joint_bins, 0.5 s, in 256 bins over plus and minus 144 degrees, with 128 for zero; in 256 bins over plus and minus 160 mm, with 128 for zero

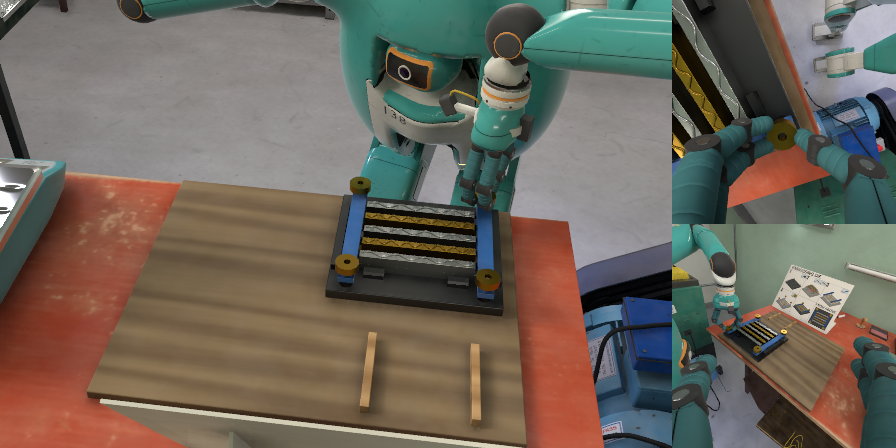R joints 21 66 95 144 -45 86 -88, 248 -266 317, 63 71 -32, 78 -58 23, 126, tips 0 -75 146, 12 74 147, -12 74 147. L joints 126 75 -82 143 -76 81 -96, 329 149 64, 0 0 -100, -98 19 0, 18, tips 0 18 144, 12 -18 146, -12 -16 146. Torso joints 348. Base. Camera 1238 272 725, -73 -27 -63, -38 93 3

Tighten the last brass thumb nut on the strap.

128 128 128 128 128 128 128 255 128 128 128 128 128 128 128 128 128 126 128 131 128 128 129 104 6 128 128 128 128 128 128 128 128 128 128 128 128 128
